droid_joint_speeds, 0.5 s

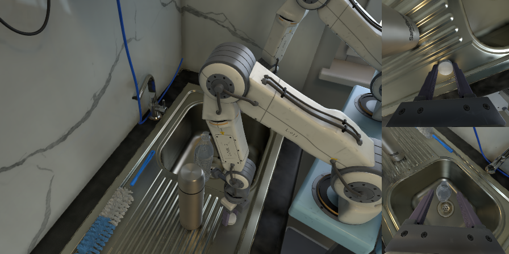R joints -2 50 120 111 38 15, 719 -30 125, 33 59 -74, 86 -51 -2, 59. L joints 13 56 143 0 -20 157, 506 239 25, 0 0 -100, -17 -99 0, 37. Torso joints 916. Camera 362 652 864, 41 -56 -72, -81 -59 0

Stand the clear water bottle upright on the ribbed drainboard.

[-0.19, 0.32, -0.30, 0.25, 0.01, -0.08, 0.26, -0.10, -0.68, 0.08, -0.07, 0.60, 0.18, 0.60, 0.000]
